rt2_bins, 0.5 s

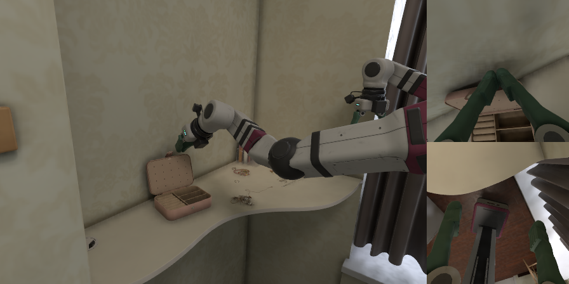R 542 38 200, 0 0 -100, 0 -100 0, 100. L 606 627 159, 63 48 -61, 54 -83 -11, 0. Camera -214 614 402, 96 -11 -27, -11 -99 1

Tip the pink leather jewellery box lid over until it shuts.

0 128 128 128 128 128 128 0 133 131 126 129 125 129 255
